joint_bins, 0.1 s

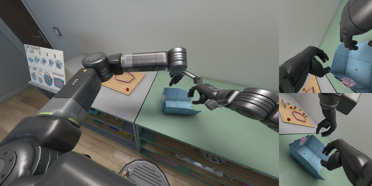R joints 80 54 -76 124 51 -54 48, 480 -106 137, 22 19 -96, 82 49 28, 22, tips 15 28 124, 24 65 126, 6 65 126, -10 40 66, -21 39 60. L joints 95 19 -85 93 55 -80 46, 552 8 151, 11 22 -97, -91 42 -1, 21, tips 15 -29 124, 24 -65 126, 7 -66 125, -10 -40 66, -21 -39 59. Torso joints 280. Base. Head 22 44. Camera 94 29 511, 63 27 -73, 37 -93 -2

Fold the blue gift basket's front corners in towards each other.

124 120 125 141 106 100 151 58 128 128 128 128 128 128 128 128 128 128 128 128 128 128 128 127 114 128 109 126 119 143 58 128 128 128 128 128 128 128 128 128 128 128 128 128 128 128 128 128 128 128 128 128
